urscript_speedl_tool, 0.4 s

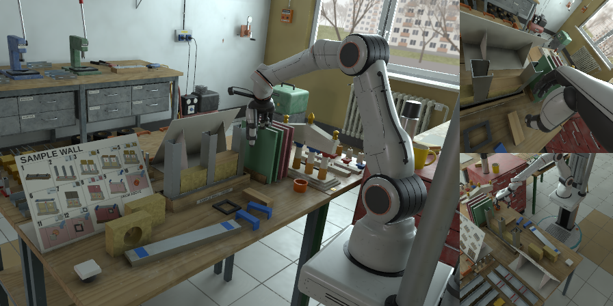R 132 504 1458, 2 100 -4, 5 4 100, 62, tips 21 25 176, 33 108 178, 9 108 178, -14 57 94, -30 56 84. Base. Camera 759, 3 36 93, 100 -9 0

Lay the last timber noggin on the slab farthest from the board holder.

speedl(in_tool([-0.025, -0.026, 0.147, -0.04, 0.12, 0.68]), a=5)
rq_move(139)
set_thumb([0.000, 0.000, 0.000])
set_index([0.000, 0.000, 0.000])
set_middle([0.000, 0.000, 0.000])
set_ring([0.000, 0.000, 0.000])
set_little([0.000, 0.000, 0.000])
set_base([0.000, 0.000, 0.000])
